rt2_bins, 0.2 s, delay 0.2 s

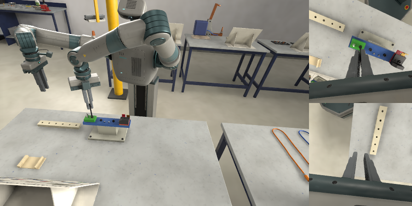R 450 -382 208, 0 0 -100, 97 26 0, 21. L 483 -72 193, 0 0 -100, -71 71 0, 5. Base. Camera 1036 412 724, -78 -20 -59, -30 95 6

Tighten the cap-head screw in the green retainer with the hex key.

0 128 128 128 128 128 128 214 127 127 128 128 128 91 255 128 128 128
